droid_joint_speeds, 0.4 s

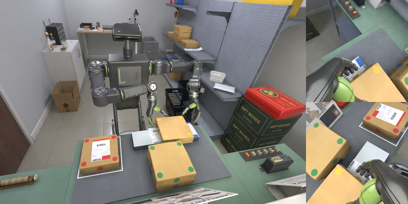R joints 86 -3 -88 102 -119 95 13, 408 154 973, 33 65 -69, 27 -76 -59, 80, tips 15 -1 124, 21 94 125, 4 94 125, -12 95 122, -27 96 107. L joints 94 93 -97 125 -104 65 -55, 410 352 973, 33 -65 -69, -28 -76 58, 80, tips 15 1 124, 21 -94 126, 4 -94 125, -13 -95 121, -27 -95 107. Torso joints 417. Base. Camera 1087 -100 1612, -79 23 -57, 24 97 6

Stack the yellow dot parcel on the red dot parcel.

[-0.18, -0.08, -0.22, -0.08, -0.21, -0.12, 0.14, 0.17, 0.000, 0.000, 0.000, 0.000, 0.000, 0.000, 0.000, 0.000, 0.000, 0.000, 0.000, 0.000, 0.000, 0.000, 0.000, -0.25, -0.06, -0.17, -0.04, -0.28, -0.35, 0.09, 0.16, 0.000, 0.000, 0.000, 0.000, 0.000, 0.000, 0.000, 0.000, 0.000, 0.000, 0.000, 0.000, 0.000, 0.000, 0.000, 0.000, 0.000, 0.000, 0.000]
